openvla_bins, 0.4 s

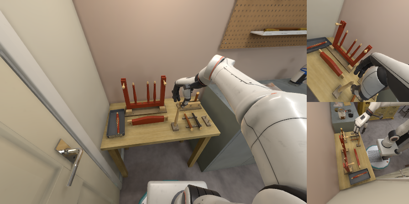R 156 -1 650, -1 74 67, -39 -62 68, 36, tips 21 38 177, 34 95 178, 9 95 178, -14 57 93, -30 56 85. Base. Head 0 41. Camera 680, 0 -75 -66

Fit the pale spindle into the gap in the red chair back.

130 147 145 128 128 128 68 128 128 128 128 128 128 128 128 128 128 128 128 128 128 128 128 128 128 128 128
